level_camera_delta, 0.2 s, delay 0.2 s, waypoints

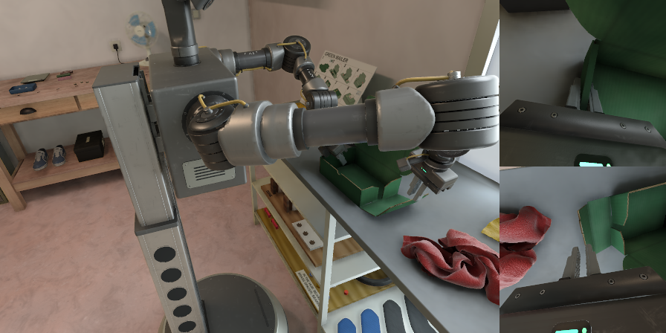R 407 538 675, -6 96 27, -37 -27 89, 12. L 300 626 1009, 50 85 20, 37 0 -93, 10. Base. Camera 654, -4 53 85, 100 7 0

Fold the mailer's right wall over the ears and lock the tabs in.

R513578472507500510500 L502508500502499495499 B500500500
